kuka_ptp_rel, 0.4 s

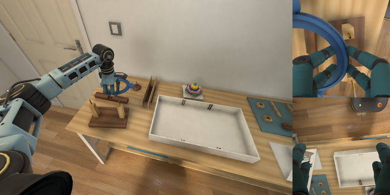R joints -32 84 60 131 -75 115 129, 308 -358 371, 0 0 -100, 0 100 0, 112, tips 19 -66 131, 19 66 131, -19 66 131, -19 -66 131. L joints 65 56 -59 82 -105 98 -149, 526 366 219, 0 0 -100, -98 -18 0, 13, tips 19 14 130, 19 -15 131, -19 -14 131, -19 15 130. Torso joints 780. Base. Head 20 46. Camera 127 30 681, 66 24 -72, 34 -94 0

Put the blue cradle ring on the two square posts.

R: PTP_REL {A1 0.01, A2 0.07, A3 0.00, A4 0.04, A5 0.06, A6 -0.03, A7 0.09}
L: PTP_REL {A1 -0.02, A2 0.03, A3 0.01, A4 -0.03, A5 0.02, A6 -0.03, A7 -0.06}
L: GRIP(0.0)
SET_base({forward -11.7, left 8.5, turn_left 1.06})
